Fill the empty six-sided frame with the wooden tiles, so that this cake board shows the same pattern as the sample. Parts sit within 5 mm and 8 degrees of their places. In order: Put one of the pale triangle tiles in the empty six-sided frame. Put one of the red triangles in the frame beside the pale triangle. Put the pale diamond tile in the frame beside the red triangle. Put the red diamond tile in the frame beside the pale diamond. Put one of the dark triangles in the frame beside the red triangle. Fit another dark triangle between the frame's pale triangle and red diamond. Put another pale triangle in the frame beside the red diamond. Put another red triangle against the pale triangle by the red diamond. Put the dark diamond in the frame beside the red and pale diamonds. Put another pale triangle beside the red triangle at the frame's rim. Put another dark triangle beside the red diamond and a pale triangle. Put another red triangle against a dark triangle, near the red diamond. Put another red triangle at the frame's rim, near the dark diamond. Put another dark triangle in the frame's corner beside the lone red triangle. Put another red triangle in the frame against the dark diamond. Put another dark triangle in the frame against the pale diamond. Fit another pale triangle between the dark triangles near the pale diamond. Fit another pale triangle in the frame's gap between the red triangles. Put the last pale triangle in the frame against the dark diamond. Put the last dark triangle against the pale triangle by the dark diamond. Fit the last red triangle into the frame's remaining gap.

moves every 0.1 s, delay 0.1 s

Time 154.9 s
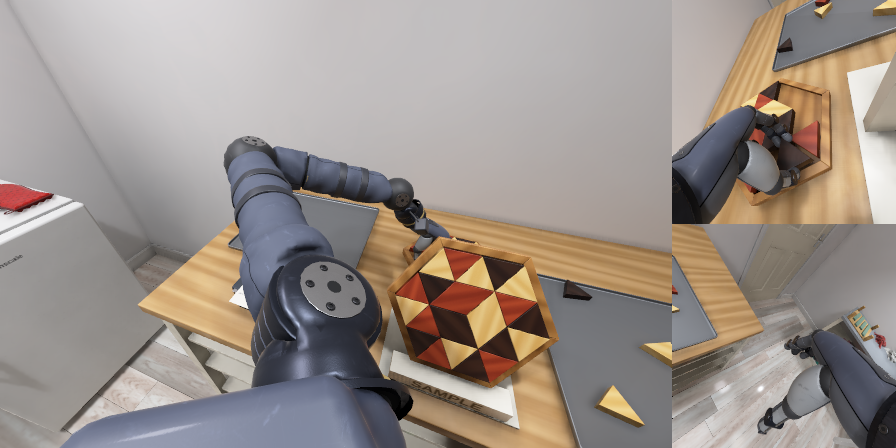C537 R642546201500600500598500518096t515488623i521606624m504606625r487607622l472604602e587545139 L559620366502599488401500487037t515480624i524429626m506428625r490458558l479459553e458547360 E580537

L501502499
Lt500496499i499502499r500500501
L501500498t500497499m501501499r500500501l501500501
Lt500498499r500500502l501500502
L499500499500500495500t500498500
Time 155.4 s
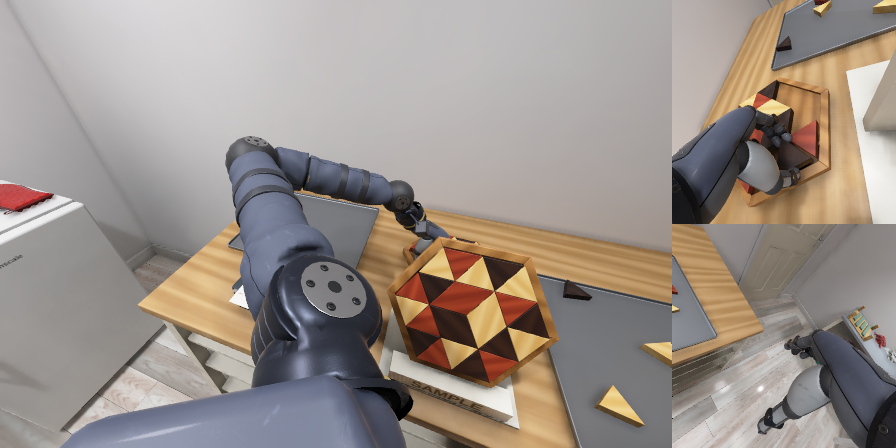C537 R642546201500600500598500518096t515488623i521606624m504606625r487607622l472604602e587545139 L559620365502599488401500487037t515481624i524429625m506428625r490459560l478460555e459548360 E580537

L498502499501500490500t500494500i499503500m500503500
L496503500502500488500t501489498i499505499m500505499r500500499l500500499
L496503499502500489500t501487498i499506499r500500497l500500498
L498502500501500493500t501490498
Lt500493499i499505499m500504499r500499497l501499498
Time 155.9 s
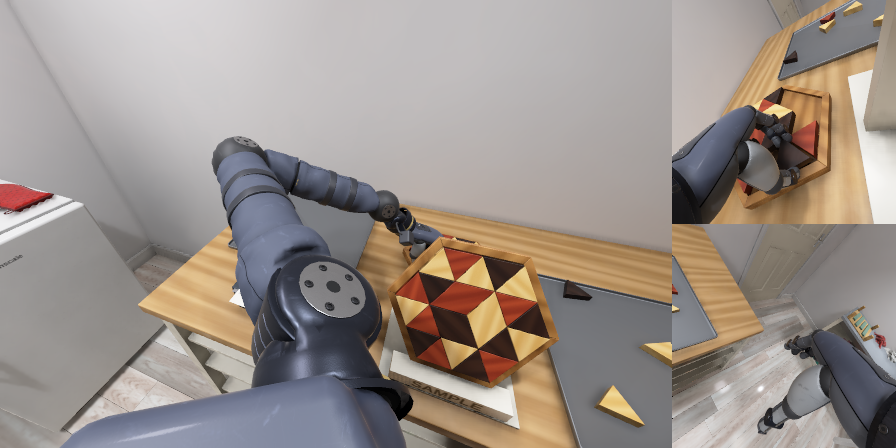C537 R642545201500600500598500518096t515488623i521606624m504606625r487607622l472604602e587545139 L558621365519598490402518488036t515479624i524429625m506428625r490459560l478460554e454547357 E580537

L500500500t500495499i499504499m500503499
Lt500496500i499503500r500499500
Lt500497500i499502500m500502500r500500501
L500500500t500499500i500501500m500501500
L501500500t501500500i500499500m500499500r500501500l500501500
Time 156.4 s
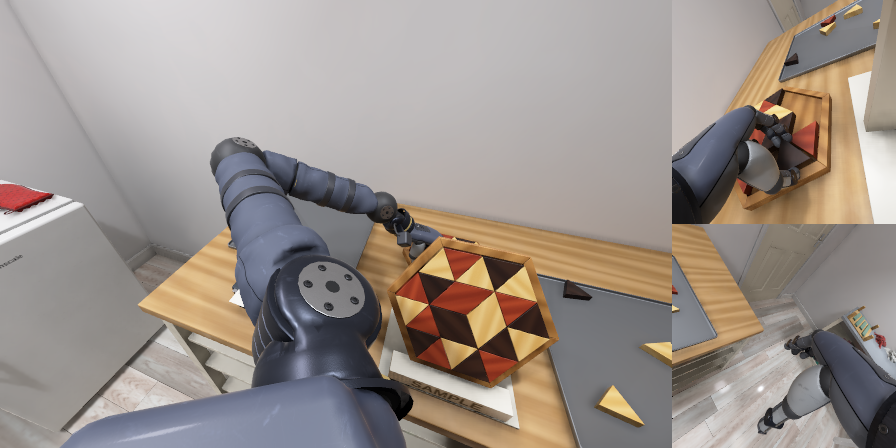C537 R642546201500600500598500518096t515488623i521606624m504606625r487607622l472604602e587545139 L558621365519598490402518488037t515480625i524429626m505428626r490458559l479459553e454547357 E580537

Lt500502500i500498500m500498500r500500499
L500498500t500503500i500496500m500496500
L499491500500501500500t500504500i500496500m500495500
L496483501500502500500t500508500i500491500m501492500r500501503l500500503
L483478506500505501500t500505500r500501505l500501504
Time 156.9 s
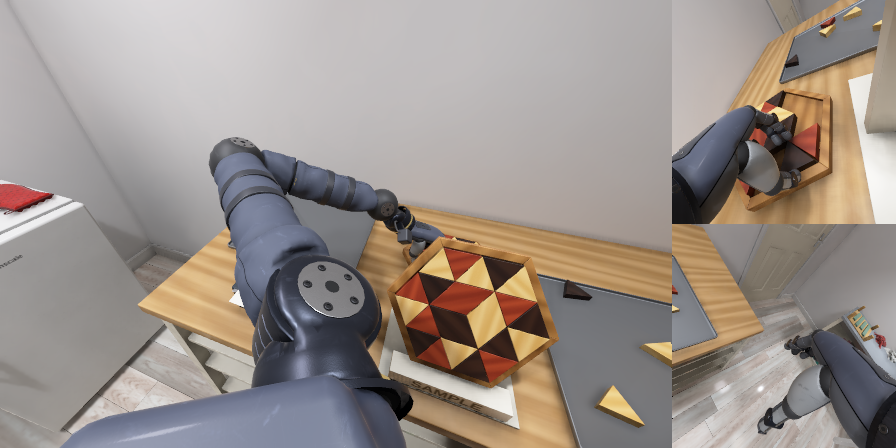C537 R642546201500600500598500518096t515488623i521606624m504606625r487607622l472604602e587545139 L558618365519598490402518489048t515485625i525423626m506422626r490458559l478460554e452547356 E580537

L469478511501509502500i499495500r500500504
L455484515502513502500r500499503l501501503
L446492517502516503500r500500502
L442498519502518504500e477517482
L442500519502519504500r500501501l500500501
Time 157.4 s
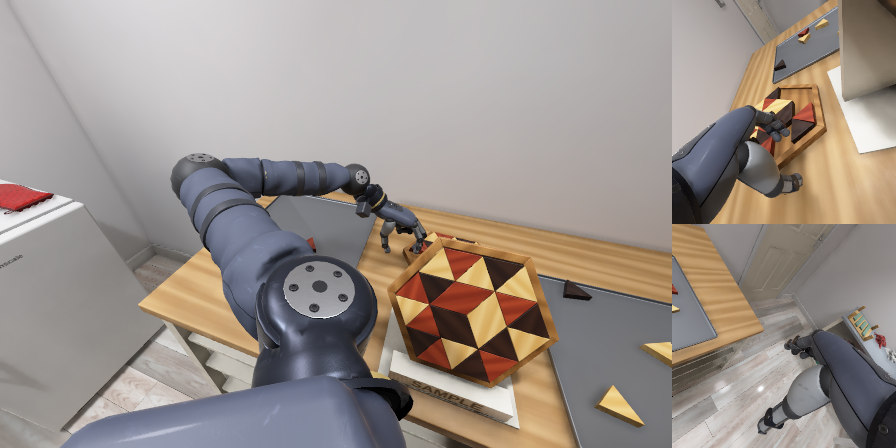C537 R642545201500600500598500518096t515488623i521606624m504606625r487607622l472604602e587545139 L537611372513599490402514510055t514488625i524418626m506418626r490459564l479461558e440551348 E580537

L442501519503519504500r500501501
L442500519504520504500r500501501
L441500519504520504500r500500501
L441501520504519504500
L441503520504518503500
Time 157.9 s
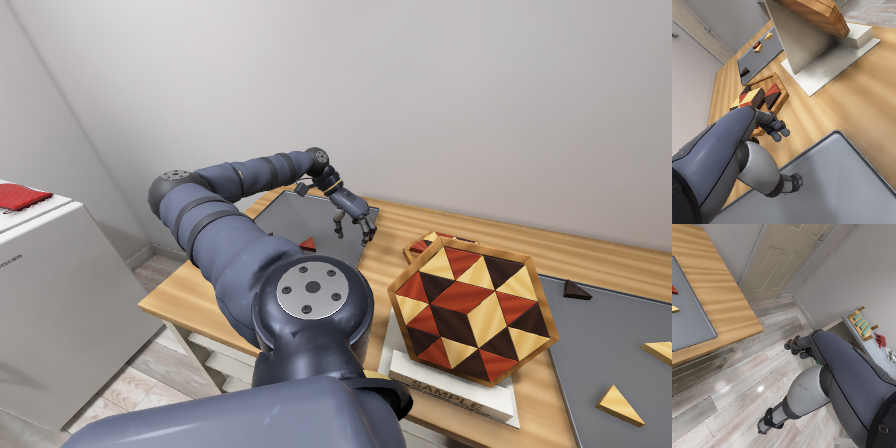C537 R642545201500600500598500518096t515488623i521606624m504606625r487607622l472604602e587545139 L502610383504600495413506548055t514488625i524418626m506418626r490460566l479461559e432556341 E580537

L443505519504518503500
L450512516503515503500
L459520513502512502500
L474525509502509502500
L487526505502506502500
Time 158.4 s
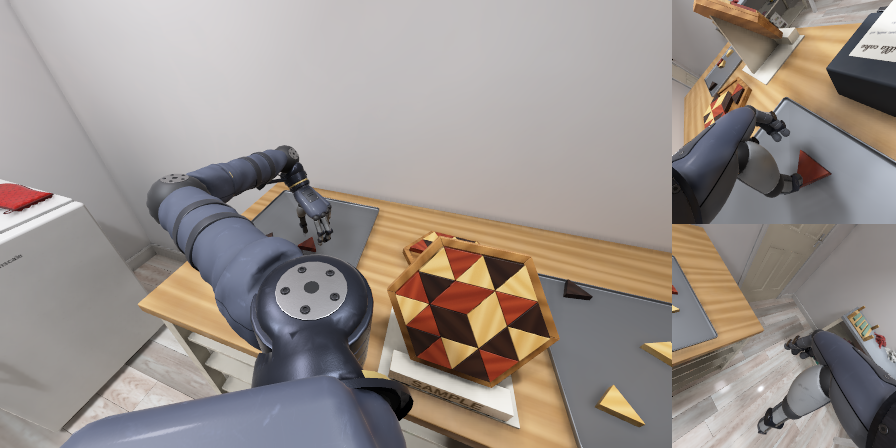C537 R642545201500600500598500518096t515488623i521606624m504606625r487607622l472604602e587545139 L479618391501600499427502569055t514488625i524418626m506418626r490460566l479461559e432558341 E580537

L495521502
L499514501
L500506500
hold
hold
